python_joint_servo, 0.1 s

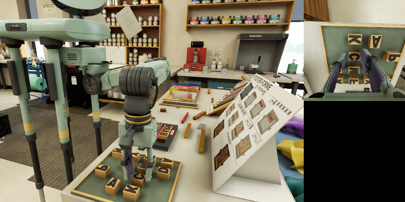R joints 6 106 92 80 74 91 3, 627 -427 38, 0 0 -100, -100 -2 0, 41. Torso joints 617. Base. Camera 787 -818 365, -29 91 -29, 95 31 2
arm.servo_j([0.103, 1.845, 1.597, 1.398, 1.299, 1.594, 0.049])
arm.gripper.move(0.041)
torso.move(0.617)
base.move(0.000, 0.000, 0.000)

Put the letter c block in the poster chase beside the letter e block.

arm.servo_j([0.103, 1.843, 1.599, 1.399, 1.301, 1.592, 0.049])
